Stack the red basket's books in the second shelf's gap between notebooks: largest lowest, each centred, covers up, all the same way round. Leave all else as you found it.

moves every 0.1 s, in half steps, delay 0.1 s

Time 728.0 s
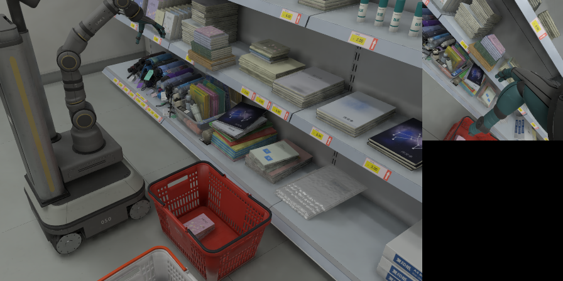C534 R431638637504600498580498560081t513481599i518598599m503598600e355645602

B459484503
B468488502
B478491501
B488495501
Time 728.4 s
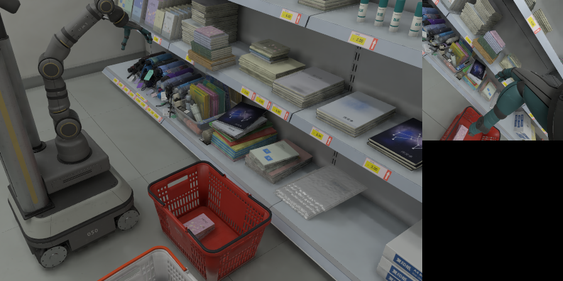C534 R423638625504600498580498560081t513481599i518598599m503598600e347645589

hold
hold
hold
hold
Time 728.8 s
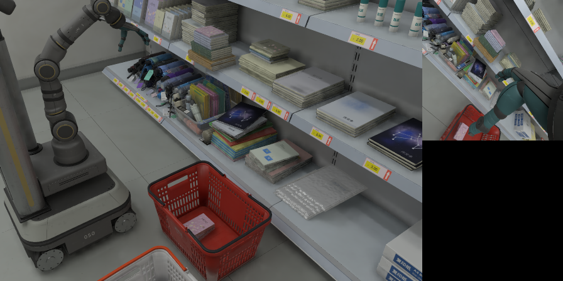C534 R422638624504600498580498561081t513481599i518598599m503598600e347645588

hold
B500494500
B499482500
B498469500
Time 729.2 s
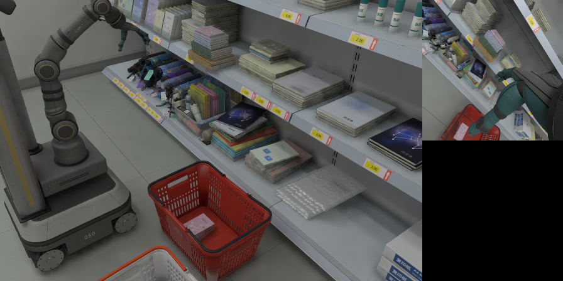C534 R424638622504600498580498561081t513481599i518598599m503598600e349645586

B498457500
B498448501
B497441501
B497436501
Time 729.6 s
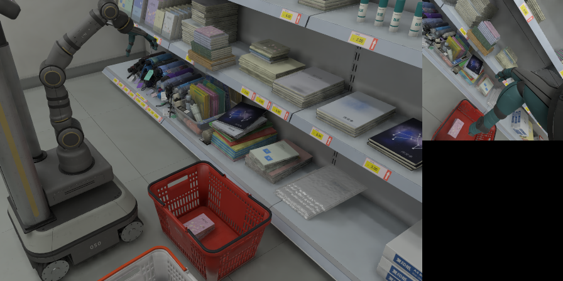C534 R436638605504600498579498561081t513481599i518598599m503598600e361645569

B497434500
B497434500
B497438500
B498444501
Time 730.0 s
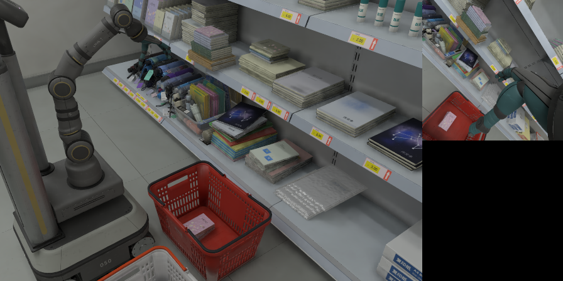C534 R452638582504600498579498561081t513481599i518598599m503598600e377645547

B498452501
B498462500
B499474500
B500488500
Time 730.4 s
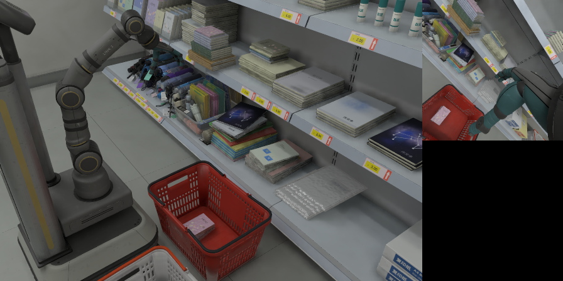C534 R462638568504600498579498561081t513481599i518598599m503598600e386645533

hold
hold
hold
hold
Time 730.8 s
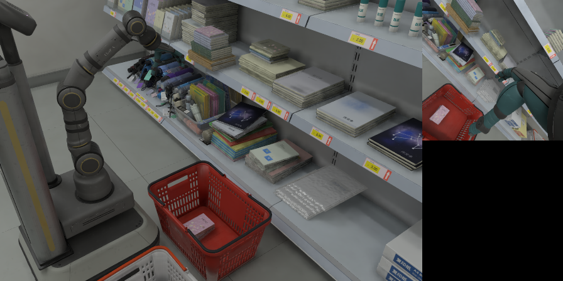C534 R462638568504600498579498561081t513481599i518598599m503598600e387645533

R508532495500512500500t500499499i500501499m500501499
R514566493500524500500
R522602488499538502500m500501500
R528626487499546502500
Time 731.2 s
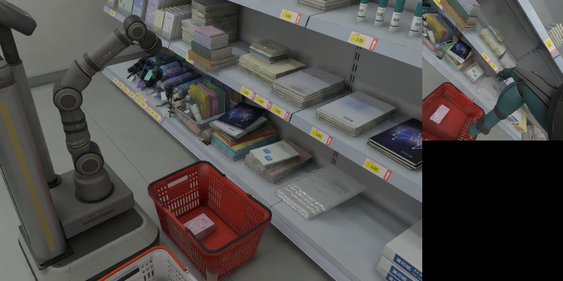C534 R464646567504600498585498552081t513480598i518598598m503599599e382645531

R531646485499554502500
R532660483497560501500
R534670481497564501500
R536676481497566501500
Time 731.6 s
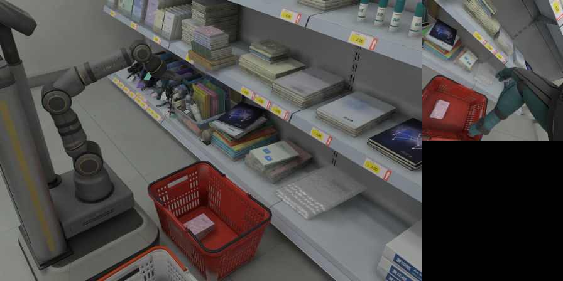C534 R469670565502600496597499523081t513480598i518598598m503600600e374647530

R536678481498566499500
R536680481500566500500
R536678481500566500500
R536678481499566502500
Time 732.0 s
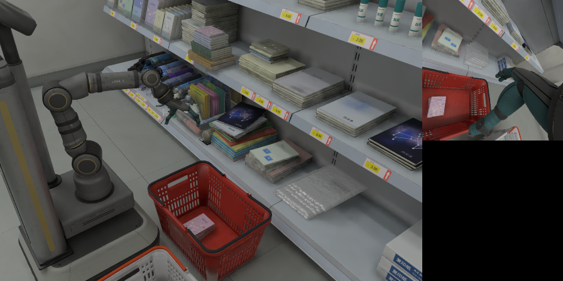C534 R475699562500600495599500487081t513480598i518599598m503600600e377646534

R536678481499566502500
R536678481500566500500
R535678482500566500500
R534678484499562497500
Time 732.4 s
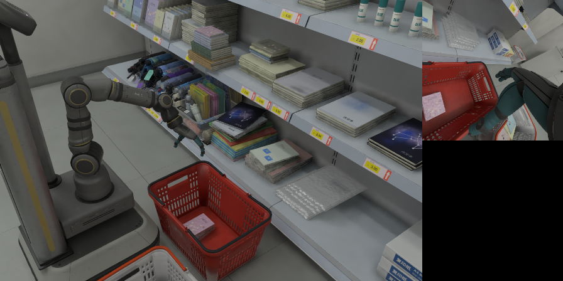C534 R480727559496600495588501453081t513480598i518599598m503600600e395646538

R531678489499558497500
R528678494499552497500
R522680502498544499500
R517682506498536499500
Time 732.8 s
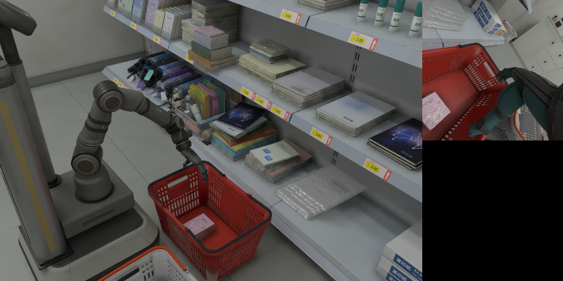C534 R485755558495600495571500429081t513480598i518599598m503600600e420654543

R512682515498526499500e619608551
R506682520499518497500e603618554
R500680529e587628556
R498676532499504497500e569634559
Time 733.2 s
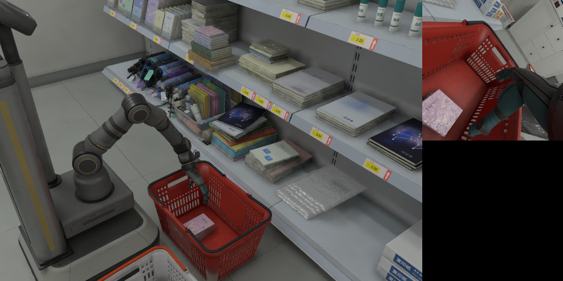C534 R487787561495600495561499421081t513480598i518599598m503600600e438672552

R495666533e552634555
R495650530
R495626526
R497600519
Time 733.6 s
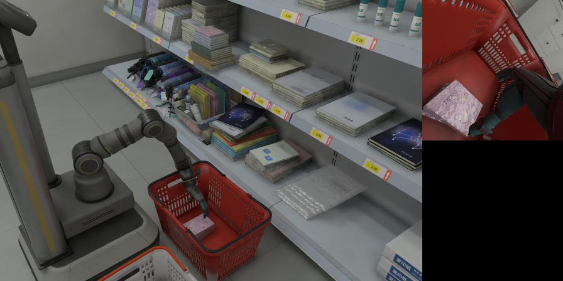C534 R486809565495600495561499421081t513480598i518599598m503600600e445693560

R499564513
hold
R501512503
hold
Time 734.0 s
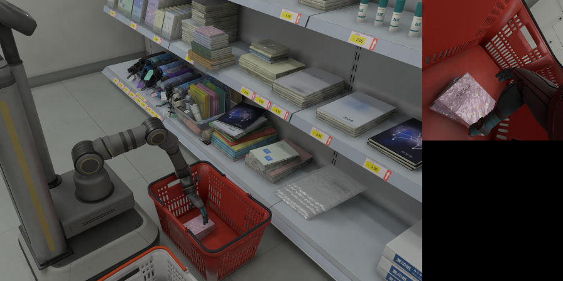C534 R486817567496600495561499421081t513480598i518599598m503600600e446700562

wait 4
R498498499
hold
hold
hold
R500518500t500502501i500499501m500497501
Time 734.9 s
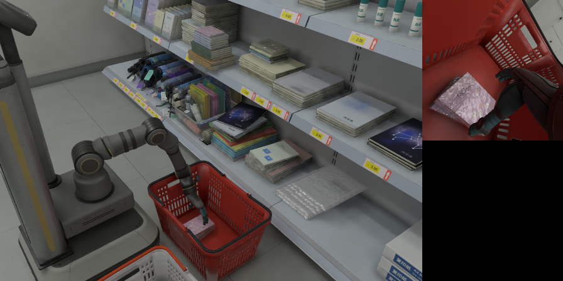C534 R486817567496600495561499421081t513480598i518599598m503600600e446700562

R500538500i500501500m500498500
R499554502498498499500t500509504i500496502m500496501
R499556502t500501501i500499501m500501500
R499548502t500506502i500495502m500498501
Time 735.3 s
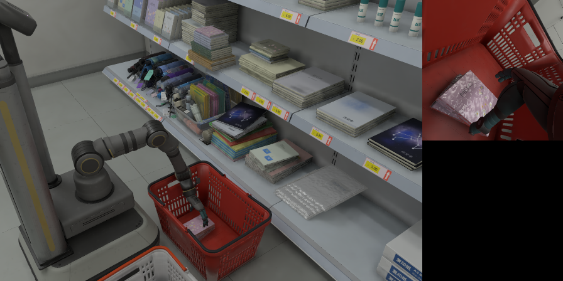C534 R486823567496600494562498421081t513485600i517597600m503597601e446706564

R500540500t500497499i500500501m500500501
R500532500t500502501i500497502m500498501
R500528500t500511503i500491503m500495501
R500518500t500497499i500501499m500501500
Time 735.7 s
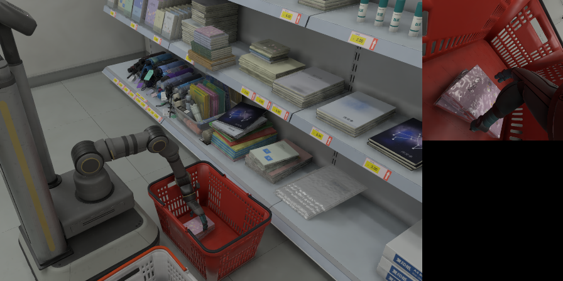C534 R486829567496600494562498421081t513488602i517592602m503595602e446712565

hold
hold
Rt500500501i500499501m500497502
R500500500t500508504i500492505m500491504
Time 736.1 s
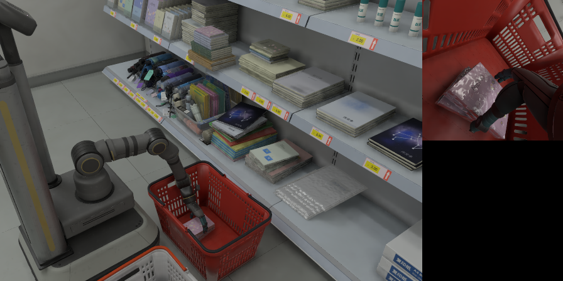C534 R486831567496600494562498421081t513483600i518596600m503596602e446713565

Rt500513504i500489505m500487503
Rt500514503i500488504m500488502
Rt500505501i500501500m500499501
R500500500t500508502i500496501m500497501
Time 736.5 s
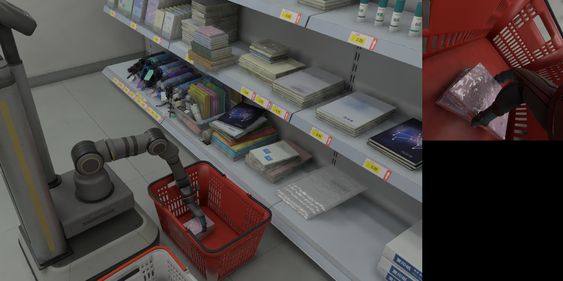C534 R486831567496600494562498421081t513490603i518589604m503588605e446713565

Rt500519504i500489503m500493501
Rt500526504i500482504m500489501
Ri500484503
Rt501526503
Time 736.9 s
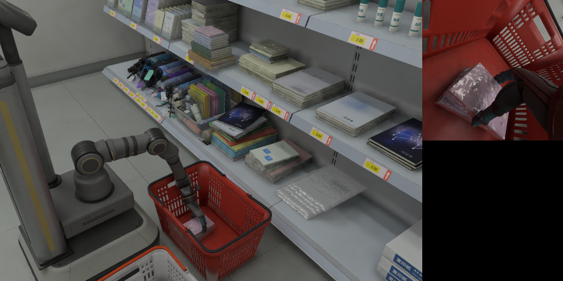C534 R486830567496600494562498421081t512491604i518588604m503588605e446713565

hold
hold
R500490500e505494492
R500478500e505478492
R500462500
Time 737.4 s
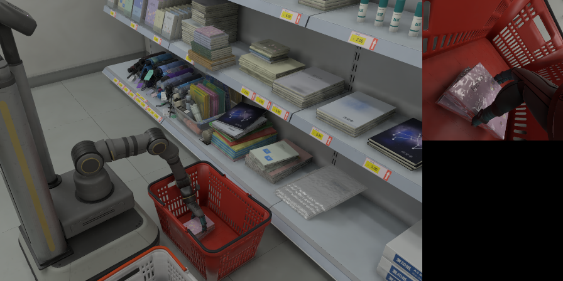C534 R486829567496600494562498421081t513491604i518588604m503588606e446712564

R500446500
R501428498
R499410497
R501392491
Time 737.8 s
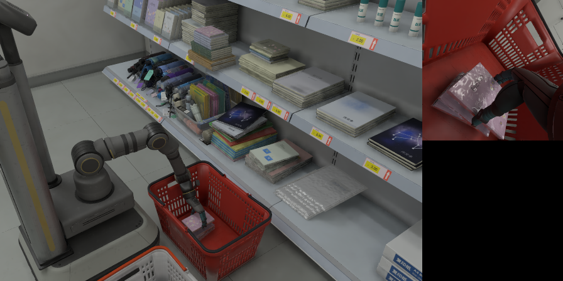C534 R486817567496600494562498422081t513491604i518588604m503588606e446703563

R503378485501500503500
R504360476e477378454
R503346469e466370442
R501334465
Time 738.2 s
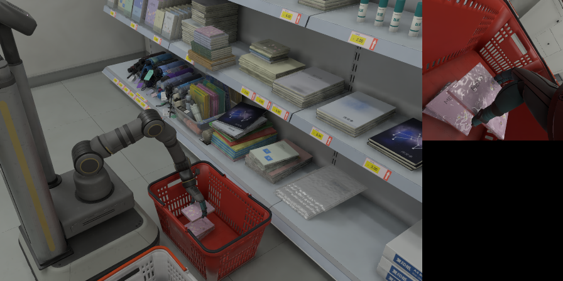C534 R486799564496600495562499422081t513491604i518588604m503588606e443684557

R499326464502496501500
R496324469502492501500
R493322474502486501500
R486322484499478502500
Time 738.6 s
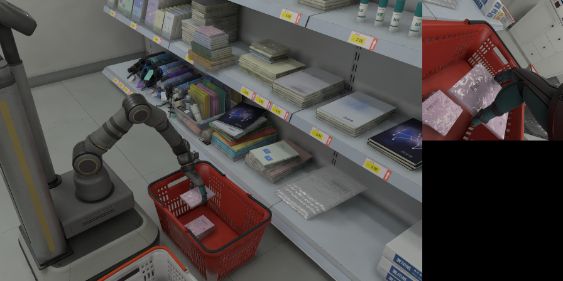C534 R486771559496600496565500424081t513491604i518588604m503588606e431663548

R480322490499470502500
R473324502499462502500
R469324508500456500500
R462326518500448500500
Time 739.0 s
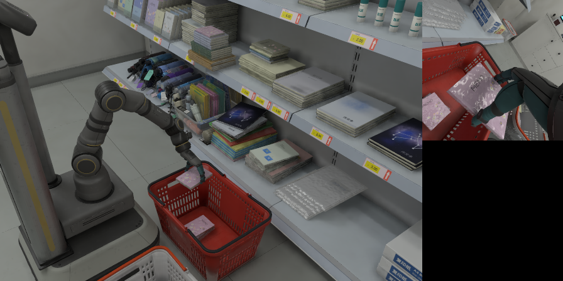C534 R482744558496600495577500437081t513491604i518588604m503588606e410649541

R459326523500442500500
R457328527498440499500
R457326529498438499500
R456326531500436500500
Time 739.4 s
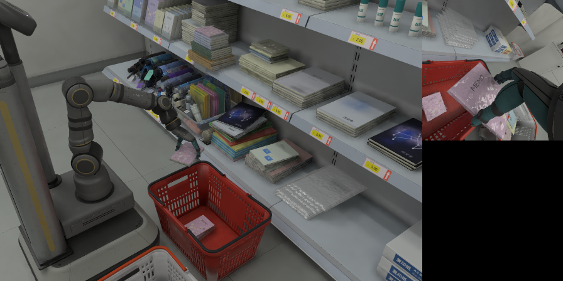C534 R476717562499600494593499464081t513491604i518588604m503588606e385645537

R456326531500436500500
R456326531500436500500
R456324531500436500500
R456324531500436500500
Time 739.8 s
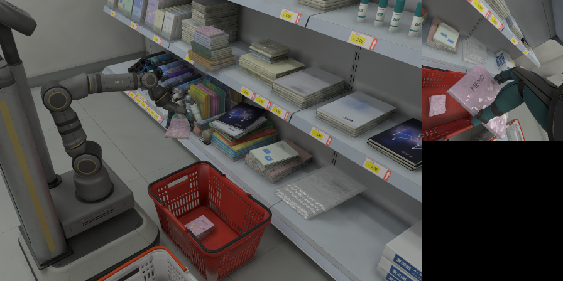C534 R468686567501600494600499501081t513491604i518588604m503588606e372647532

R455326528500436500500
R455326528500436500500
R457330527500438500500t499526502i499485503m501490500
R459338526500440500500
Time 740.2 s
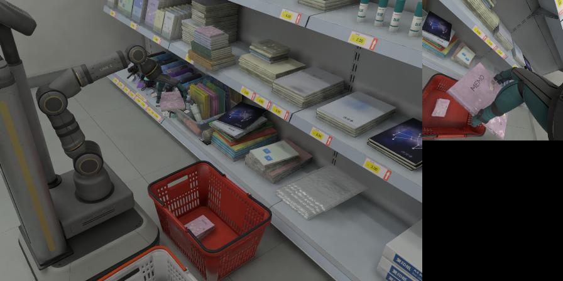C534 R461662571503600494595498531081t513491604i518588604m504588605e373647528

R463350524501446498500
R467368522501452498500
R474388519500458500500
R482424512500472500500
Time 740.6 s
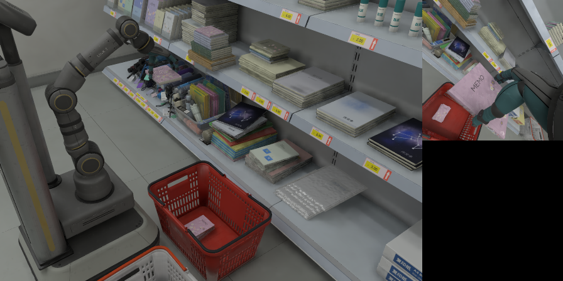C534 R456640574506600496583498556081t512492604i518588604m504588605e382645531

Rt501525503m500489501
hold
hold
R502498501
